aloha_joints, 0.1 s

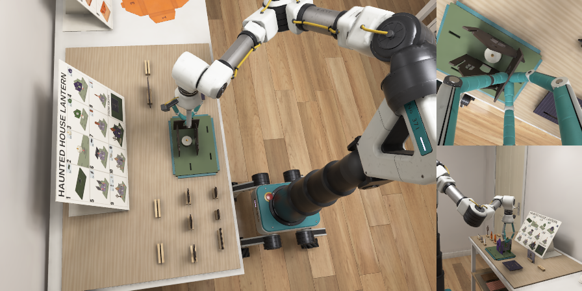R joints 33 50 -47 115 58 -97 141, 486 -264 119, 0 4 -100, -2 -100 -4, 0, tips 0 -8 199, 5 2 198, -5 3 198. Torso joints 504. Base. Camera 573 191 1174, -16 -31 -94, -98 14 12
[0.570, 0.864, -0.816, 2.011, 1.021, -1.691, 2.453, 0.00, 0.000, -0.008, 0.199, 0.005, 0.002, 0.198, -0.005, 0.003, 0.198, 0.504, 0.000, 0.000, 0.000]

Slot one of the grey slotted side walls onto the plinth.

[0.561, 0.860, -0.822, 2.000, 1.009, -1.678, 2.446, 0.03, 0.000, 0.008, 0.192, -0.001, -0.009, 0.193, 0.000, -0.008, 0.194, 0.504, 0.000, 0.000, 0.000]
